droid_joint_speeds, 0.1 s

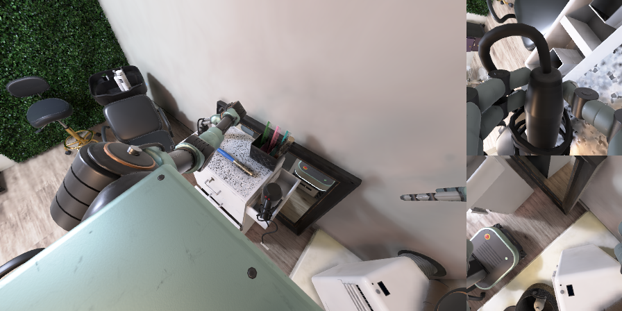R joints 50 13 68 33 -110 47, 654 -251 223, 13 37 -92, 75 -64 -15, 126, tips 0 -75 146, 12 74 147, -12 74 147. L joints 36 22 48 -29 -95 115, 499 605 62, -32 66 -68, 51 -48 -71, 26, tips 0 22 145, 12 -18 146, -12 -22 147. Torso joints 884. Camera 111 51 698, 44 40 -80, 67 -74 0

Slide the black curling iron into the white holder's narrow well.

[0.00, 0.00, 0.00, -0.01, 0.00, 0.00, 0.00, 0.000, 0.000, 0.000, 0.000, 0.000, 0.000, 0.000, 0.000, 0.000, -0.35, 0.17, 0.91, 0.30, 0.07, 0.12, 0.91, 0.000, 0.000, 0.000, 0.000, 0.000, 0.000, 0.000, 0.000, 0.000, 0.000]
